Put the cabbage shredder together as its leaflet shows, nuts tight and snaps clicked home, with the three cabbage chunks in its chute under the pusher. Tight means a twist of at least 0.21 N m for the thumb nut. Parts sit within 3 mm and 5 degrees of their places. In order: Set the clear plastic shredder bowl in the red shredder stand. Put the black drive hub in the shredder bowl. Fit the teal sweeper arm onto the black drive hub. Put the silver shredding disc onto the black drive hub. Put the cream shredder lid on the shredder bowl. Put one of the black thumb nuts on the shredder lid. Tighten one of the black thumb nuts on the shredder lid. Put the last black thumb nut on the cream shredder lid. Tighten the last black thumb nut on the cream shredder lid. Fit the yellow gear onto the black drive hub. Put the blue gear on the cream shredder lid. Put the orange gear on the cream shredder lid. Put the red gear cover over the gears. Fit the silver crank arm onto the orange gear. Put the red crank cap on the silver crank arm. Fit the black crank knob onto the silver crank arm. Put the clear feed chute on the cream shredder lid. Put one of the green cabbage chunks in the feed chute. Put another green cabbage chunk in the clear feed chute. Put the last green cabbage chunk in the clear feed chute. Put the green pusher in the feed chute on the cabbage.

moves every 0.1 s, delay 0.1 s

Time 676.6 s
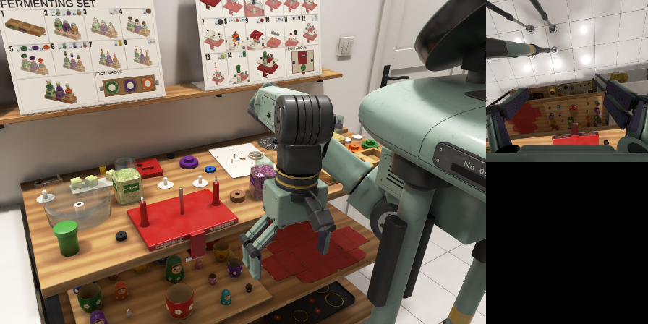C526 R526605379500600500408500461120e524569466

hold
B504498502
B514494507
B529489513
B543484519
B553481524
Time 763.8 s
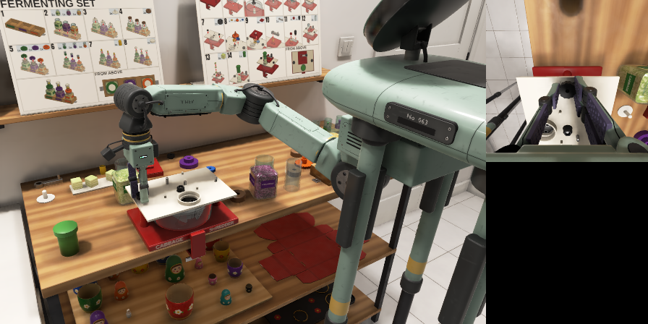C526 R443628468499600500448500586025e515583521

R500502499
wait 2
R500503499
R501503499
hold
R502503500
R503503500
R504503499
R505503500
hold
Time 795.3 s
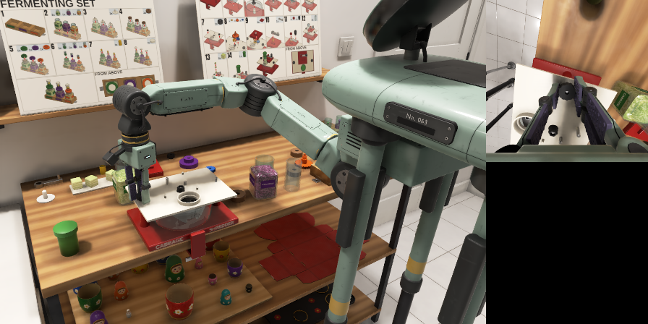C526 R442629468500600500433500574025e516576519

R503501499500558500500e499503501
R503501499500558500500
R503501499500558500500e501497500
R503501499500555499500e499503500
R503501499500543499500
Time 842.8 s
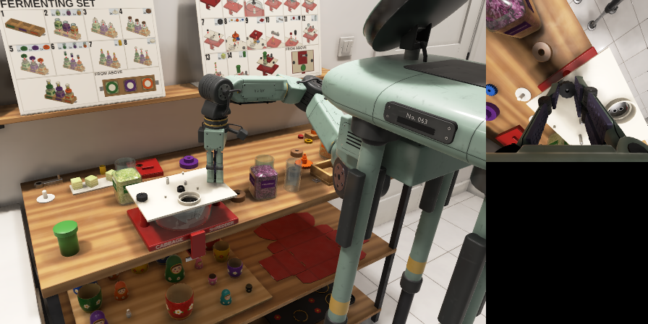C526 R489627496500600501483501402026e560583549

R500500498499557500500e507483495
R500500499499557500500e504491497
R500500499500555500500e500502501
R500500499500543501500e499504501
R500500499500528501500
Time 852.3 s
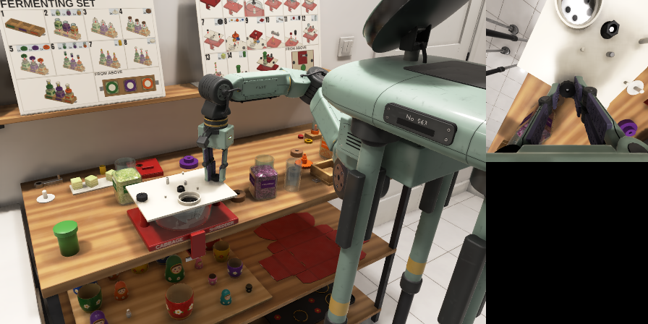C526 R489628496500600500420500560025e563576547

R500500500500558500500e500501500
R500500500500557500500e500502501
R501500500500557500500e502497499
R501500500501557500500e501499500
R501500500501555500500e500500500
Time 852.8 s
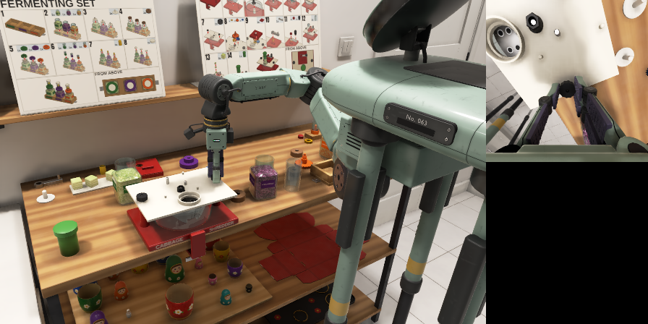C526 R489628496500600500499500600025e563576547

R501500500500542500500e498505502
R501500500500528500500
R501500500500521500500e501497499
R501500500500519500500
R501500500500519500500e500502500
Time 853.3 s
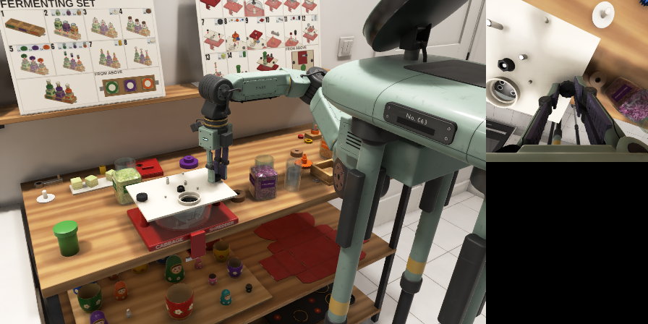C526 R489628496500600500565500576025e563575547

R501500500500521500500e497507502
R501500500500533500500e500500500
R501500500500548500500e501498500
R502500500500555500500e501498499
R502500500500557500500e500502500
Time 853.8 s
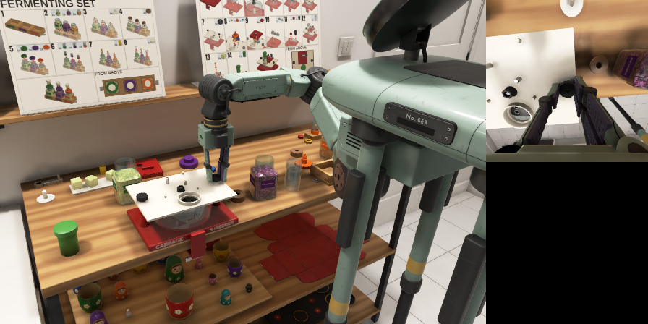C526 R488628496500600500594500534025e563576547

R502500499500558500500
R502500499500555500500e506484494
R502500499500534500500
R502500499500514500500
hold
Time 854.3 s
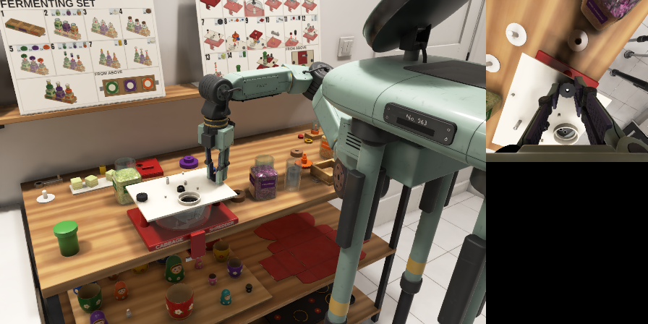C526 R489628496500600500585500448025e564572545

hold
R500500500500500500500
hold
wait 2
R501500499500476500511
R502500499500453500500
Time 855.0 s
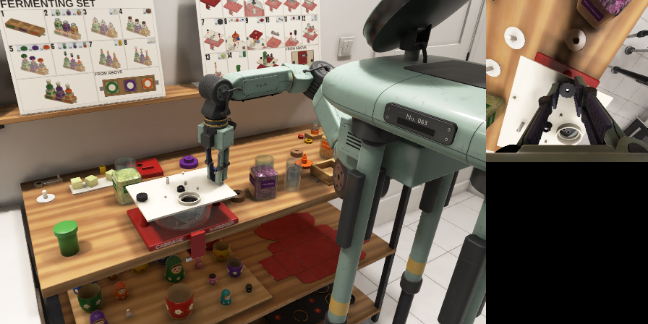C526 R488628496500600500584500445025e565571545

R501500499500442500500e490527509
R500500500500443500500
R500501500500443500500
R500500500500443500500e493515503
R500500499501442500500e494509501
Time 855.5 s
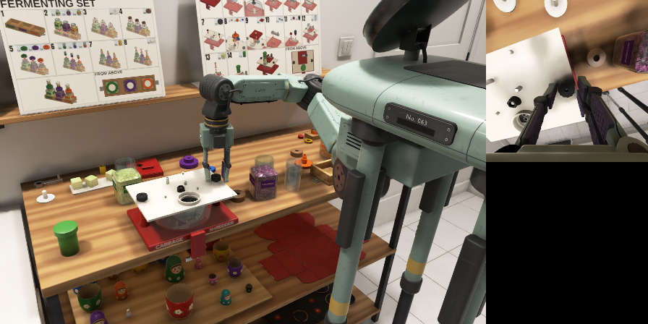C526 R489628496500600500594500533036e561583549

R500500500501443500500e498502500
R500500500500443500500e499501500
R500500501500442499500e501498500
R500500500500444500500e500500500
R500500500500443500500e502495499
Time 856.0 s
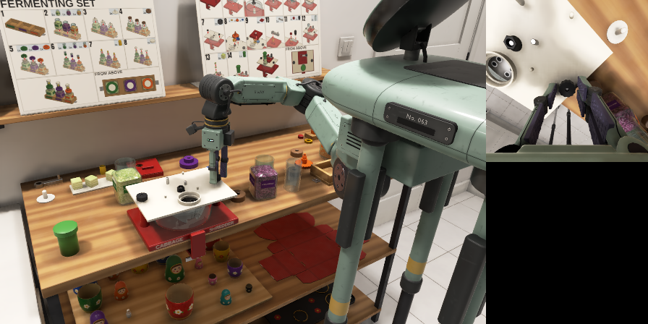C526 R489628496500600500509500600036e559585550

R500500500500443500500e500500500
R500500500500443500500e501497499
R500500500500443500500e498503500
R500500500500442500500e501499500
R500500499500443500500e498503500
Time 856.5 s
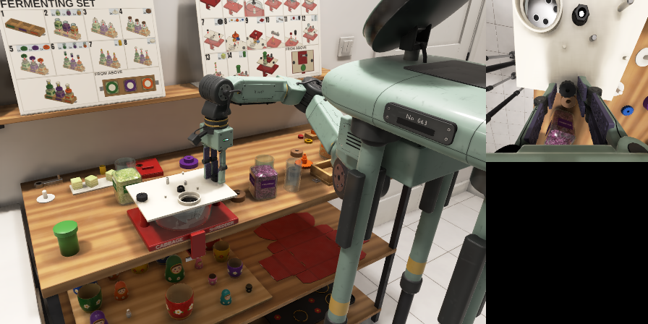C526 R489628496500600500427500569036e560585549

R500500500500444500500e500498499
R500500500500442500500e498503500
R500500501500442500500e501499500
R500500500500442500500e498503500
R500500500500443500500e501496499
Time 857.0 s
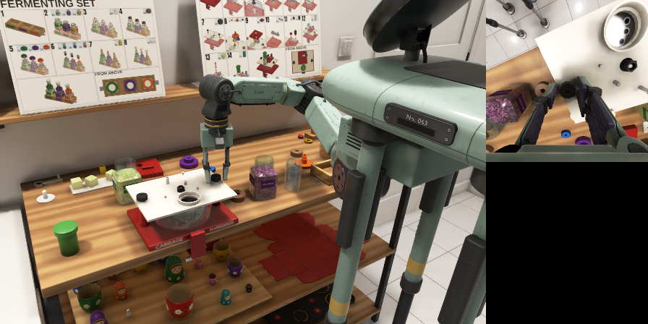C526 R489628496500600500404500474036e559585550

R500500500500443500500e498502500
R500500500500443500500e500498499
R500500500500443500500e498503500
R500500500501443500500e501496499
R500500500500442500500e498503500
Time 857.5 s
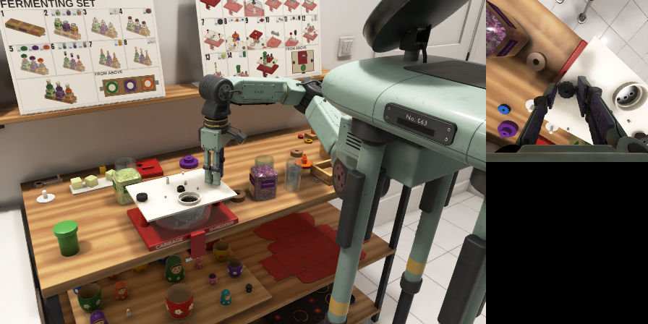C526 R489628496500600500482500402036e559585550

R500500500500446500500
R500500500500466500500
hold
hold
R500500500500500500500
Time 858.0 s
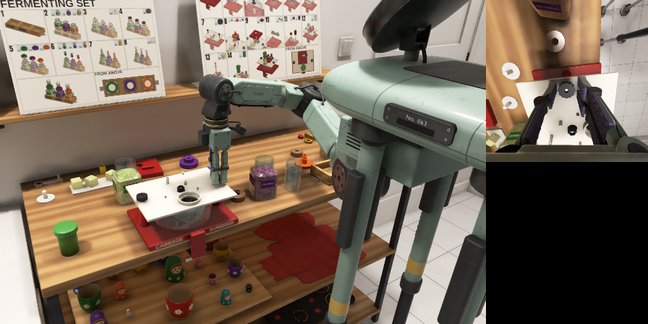C526 R489628496500600500542500409036e558589550

hold
hold
R500500500500523500464
R500500500500545500500
R500500500500557500500
R500500500500557500500e511473494
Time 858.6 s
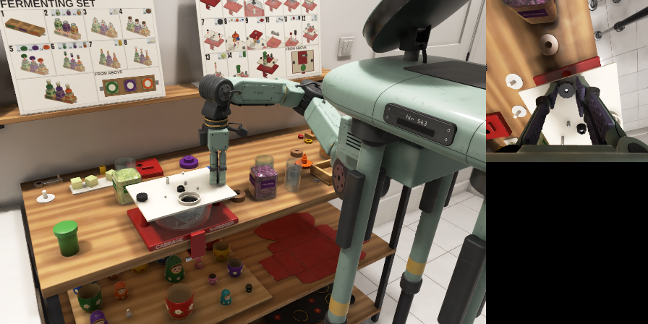C526 R489628496500600500513500401029e559585550

R501500499500558500500
R500500499500558500500e504487496
R500500499499557500500e501498499
R500500499499558500500e500503501
R500500499500557500500e502498500
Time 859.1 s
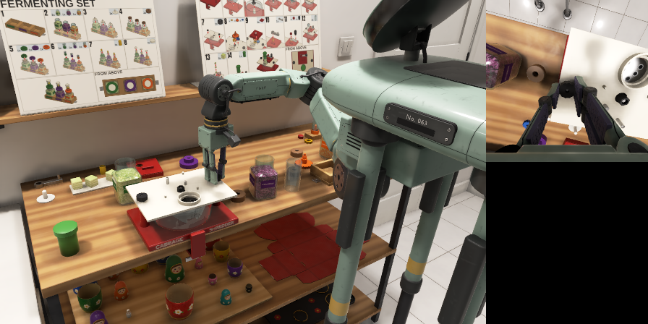C526 R489628496500600500422500438025e563576547

R500500499500557501500e501500501
R500500499500558501500e500503502
R500500500500557500500e501501501
R500500500500556501500e502500500
R501500500500558501500e503497499
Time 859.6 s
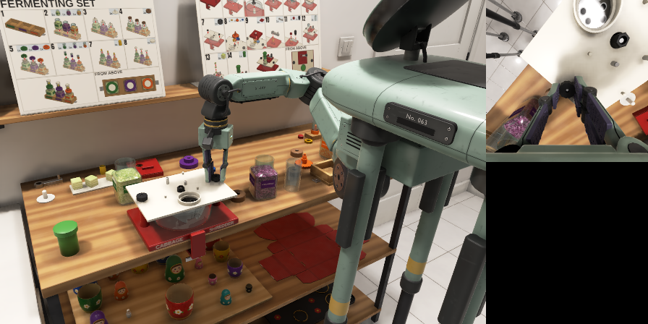C526 R489628496500600500405500533025e562576547

R501500500500558501500e500503501
R501500500500558501500e501501501
R501500500500557501500e500503501
R501500500500559500500e502497499
R501500500500557500500e501499500
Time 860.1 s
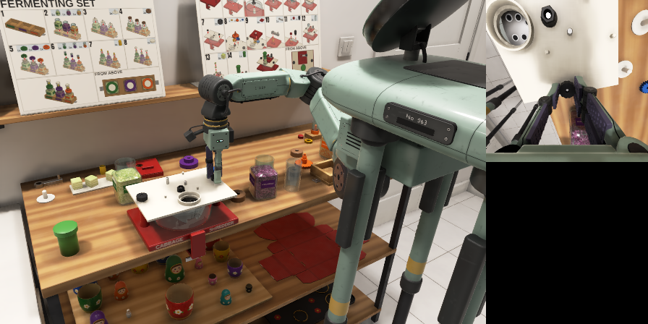C526 R489628496500600500479500598025e563577547

R501500500500558500500e500502501
R501500500500557500500e500501500
R501500500500556500500e499503501
R501500499500558500500e500498499
R501500499500558500500e499501500
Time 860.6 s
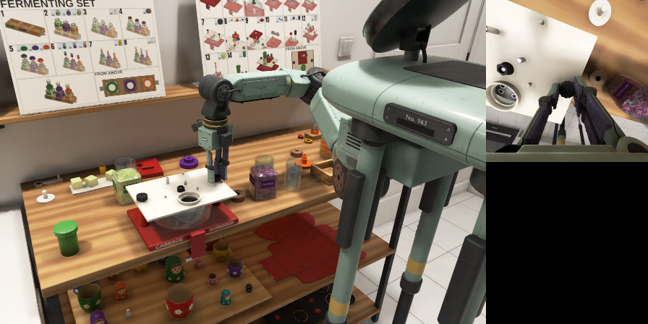C526 R489628496500600500579500561025e563576547

R501500499500556500500e500500500
R501500499500558500500e500502501
R501500499500557500500
R501500499500553500500e506484494
R501500499500535500500
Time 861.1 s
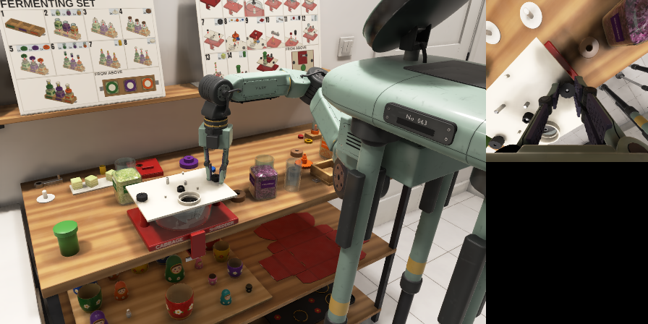C526 R489628496500600500594500465025e564573546

R501500499500514500500
hold
hold
R500500500500500500500
hold
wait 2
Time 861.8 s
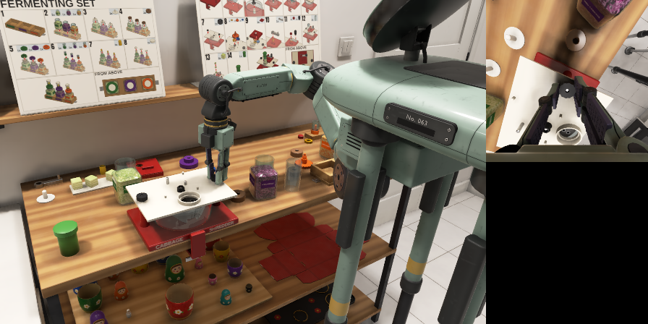C526 R489628496500600500584500445025e565571545

R501500499500476500511
R501500499500453500500
R501500499500442500500e489528509
R500500500500443500500
R500500500500444499500
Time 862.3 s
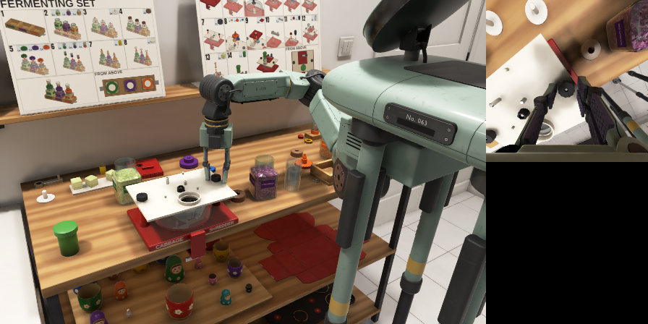C526 R489628496499600500600501505036e562578548

R500500500500443500500e494514503
R500501499500442500500e496508501
R500500500500443500500e499501500
R500500500500443500500e499501500
R500500500500443500500e501498500
